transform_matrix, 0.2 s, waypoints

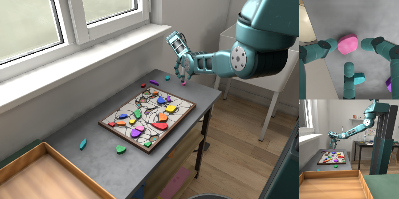R 485 -400 823, 0 0 -100, 61 79 0, 43, tips 0 -30 152, 26 15 152, -25 15 152. Base. Camera -17 576 1447, 49 -65 -58, -80 -60 -1
matrix: -0.789 0.614 -0.002 0.485 0.614 0.789 0.003 -0.400 0.003 0.002 -1.000 0.823; gripper: 0.043; thumb: 0.000 -0.030 0.152; index: 0.026 0.015 0.152; middle: -0.025 0.015 0.152
base: 0.000 0.000 0.000

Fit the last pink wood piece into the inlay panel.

matrix: -0.788 0.616 -0.002 0.484 0.616 0.788 0.004 -0.399 0.004 0.002 -1.000 0.809; gripper: 0.042; thumb: 0.000 -0.029 0.152; index: 0.025 0.014 0.152
